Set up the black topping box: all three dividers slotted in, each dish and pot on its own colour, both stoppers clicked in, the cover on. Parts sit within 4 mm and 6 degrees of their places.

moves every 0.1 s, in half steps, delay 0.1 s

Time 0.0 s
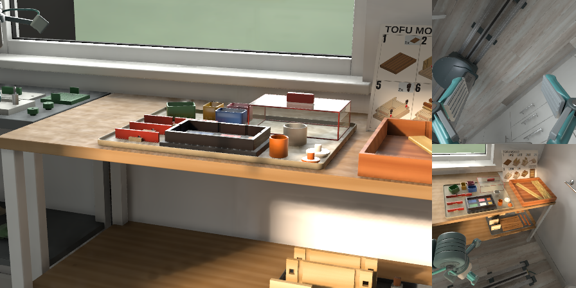C515 R403563553501600500535500406096e381512566

hold
B500496500
B500487500
B500473500
B500460500
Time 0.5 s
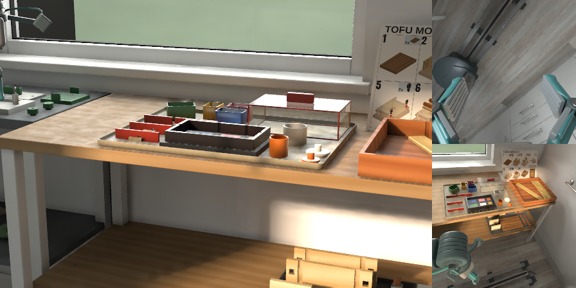C515 R407563551502600500535499406096e386512564

B500449500
B501442500
B501438500
B500436500
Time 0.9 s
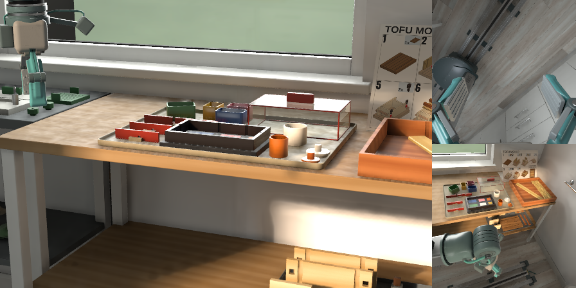C515 R430563543501600500535500406096e408512555

B500438500
B500443500
B500452500
B501462500
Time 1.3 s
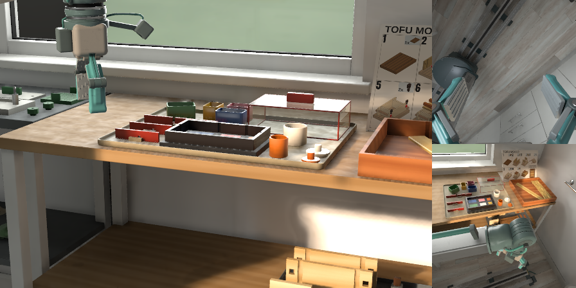C515 R453563533501600500535500406096e431512546

B501474500
B500487500
hold
hold
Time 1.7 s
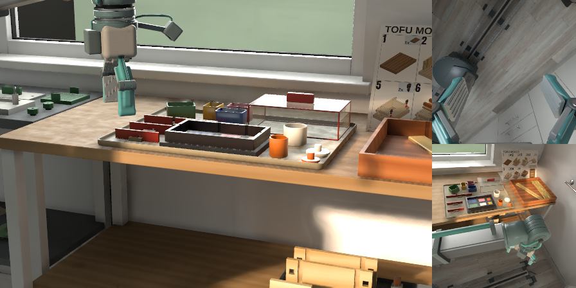C515 R460563531501600500535500406096e438512543

hold
hold
hold
hold
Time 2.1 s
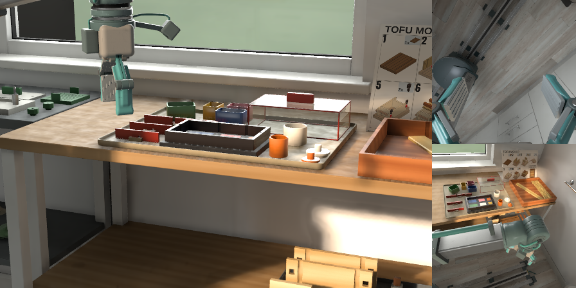C515 R459563531501600500535500406096e438512544

R501500510500496500500
R502502522500492498460
R505506546498482498460
R505512572498474496460
R508518600495462494500
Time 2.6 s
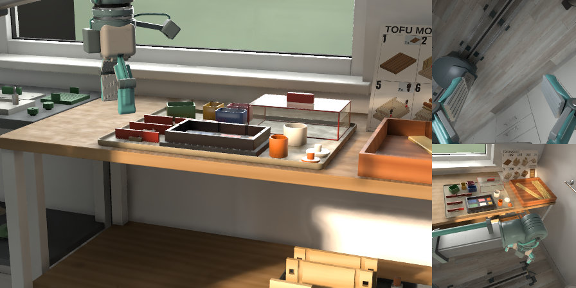C515 R460564535502600500541499409092e438512549

R511524626495452492460
R512528643495446492460
R513530653493442493469
R513530655493440493500
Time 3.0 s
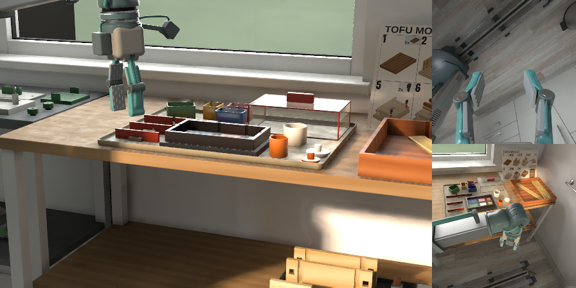C515 R462568558506600497566494425032e436516569

R514530657491440491500
R514530657491440493500
R514532657491440493500
R514530657489440493500
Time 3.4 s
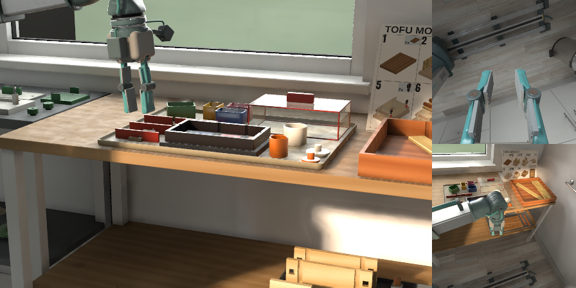C515 R465573584512599495587487452030e434521593

R512530658489440493500
R512530658487440493500
R512530658487440493500
R514532657487440495500
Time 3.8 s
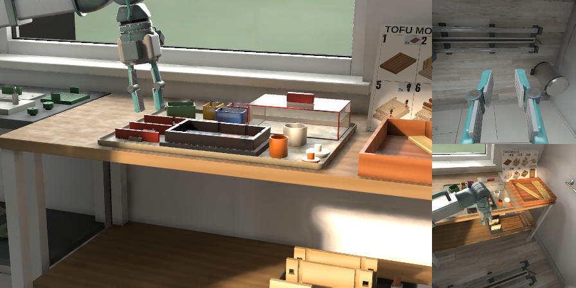C515 R466577606517598493596482480030e432526615

R514530659485440495500
R514530659485442495500
R514530657483442496500
R514530657483442496500
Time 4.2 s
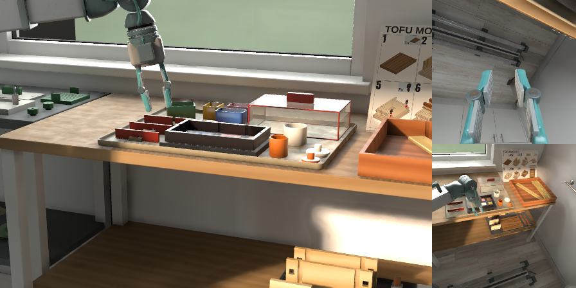C515 R469582632522597491597480514030e432531638

R514530657483442496500
R514530659483442496500
R512532658482442498500
R514530657480442498500
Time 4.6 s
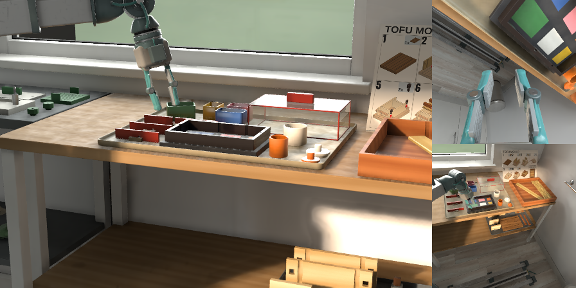C515 R471587657527596489586481546030e432536660

R514530657480442498500
R514530657478442498500
R512530658478444498500
R511530652478446498500
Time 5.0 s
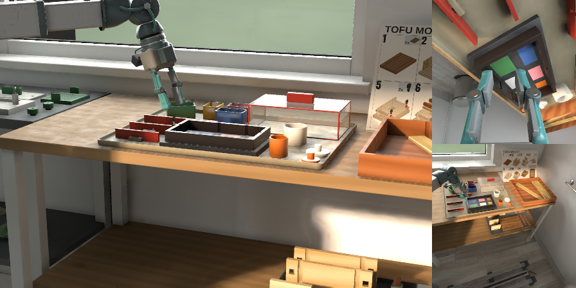C515 R474593686532594486564489576030e433541683

R512530641480450498500
R510528620484458500500
R507522594486466499500
R504518564490476501500
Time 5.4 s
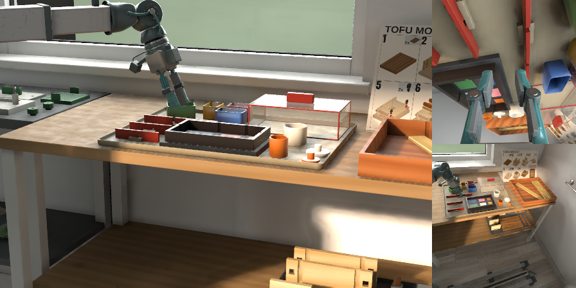C515 R476597705536592485544497590030e433545702

R504512538
R502506518498494500500
hold
hold
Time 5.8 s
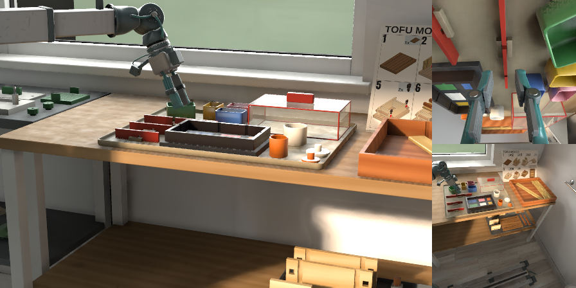C515 R476599711537592485537500593030e434547707

hold
hold
R500506500
R500512500
R500524500
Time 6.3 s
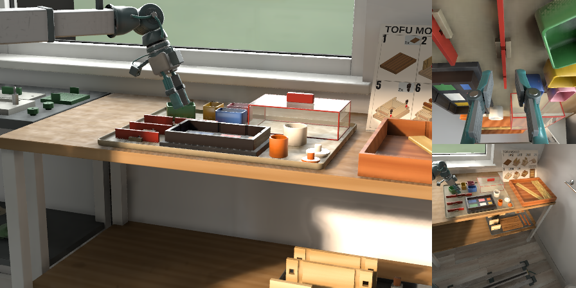C515 R476600711537592485537500593030e434547707

R502534500
R502540500
R500542500
R500536500
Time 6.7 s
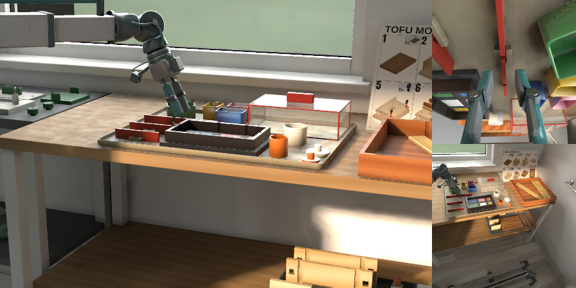C515 R476606711537592485537500593030e434552707

R500526500500498500470
R500516500
R500508500
R500504500500500500500
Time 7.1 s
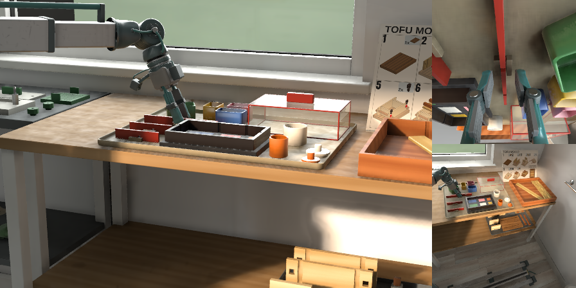C515 R476609711537592485536500593025e434555707

R500500500
hold
hold
hold
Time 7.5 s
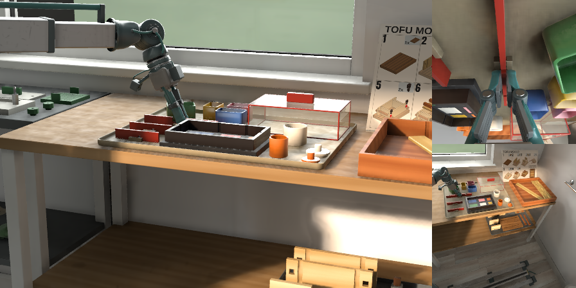C515 R476609711537592485536500593005e434555707

R500498500
R500490500
R500476498
R503454492
R510432483
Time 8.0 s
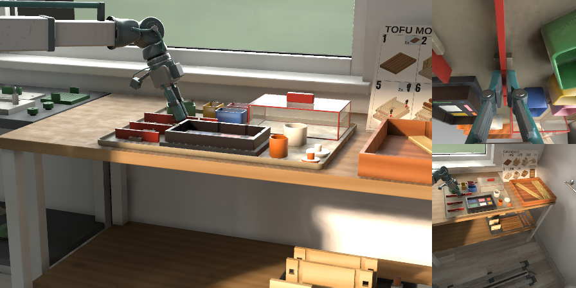C515 R476606711537592485536500593005e434553706

R524420461
R538422440
R554440414
R566462395
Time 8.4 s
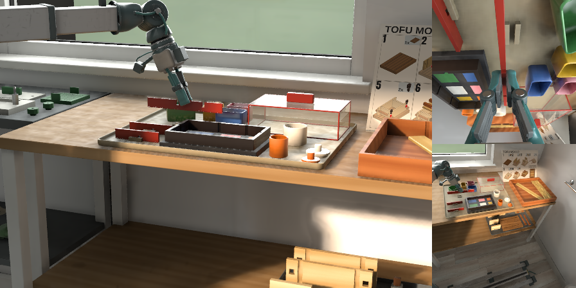C515 R481594703537592485536500593005e438542699

R574482378
R580494371
R576500376
R567504389
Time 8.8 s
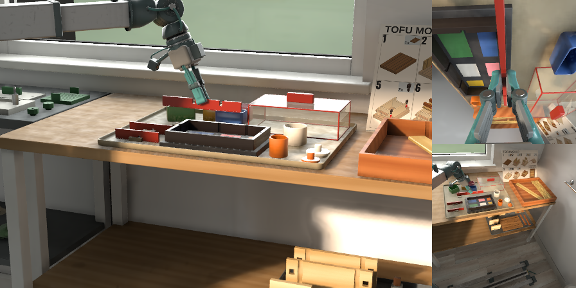C515 R494591683537592486536500593005e449540682

R554516412
R540528434
R524534459
R512530479
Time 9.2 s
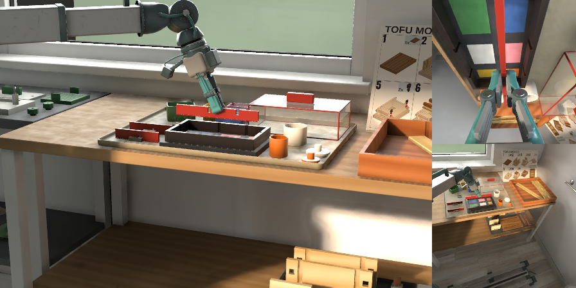C515 R501596671537592485536500593005e456543672

R505520491
hold
hold
hold
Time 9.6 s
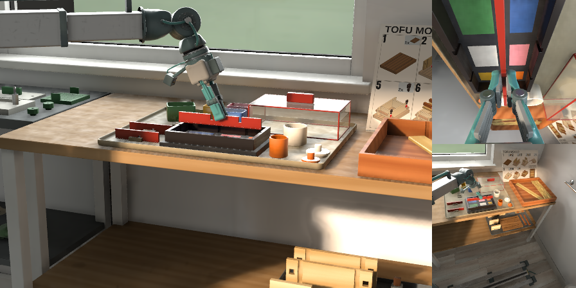C515 R502598670538592485536500593005e456546671

hold
R500500500500500502500
R498498500503500506500
R498498500503500508500
R500504500
R502508500
